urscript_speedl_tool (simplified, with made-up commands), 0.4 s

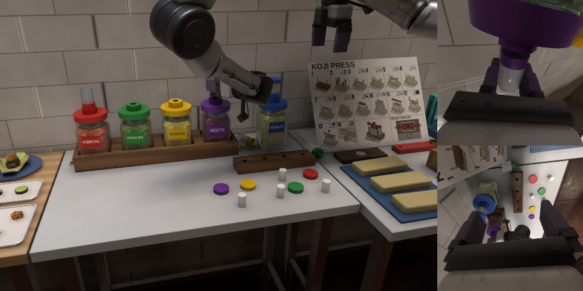R 306 166 984, 0 100 -1, 31 -1 -95, 94. L -10 290 1034, -68 10 72, -73 0 -69, 35. Base. Camera 515, 0 44 90, 100 0 0

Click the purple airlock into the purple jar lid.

right: speedl(in_tool([0.000, 0.000, 0.000, 0.00, 0.00, 0.00]), a=5)
right: rq_move(0)
left: speedl(in_tool([0.035, -0.001, 0.003, 0.00, 0.00, 0.00]), a=5)
left: rq_move(186)
set_base([0.000, 0.000, 0.000])
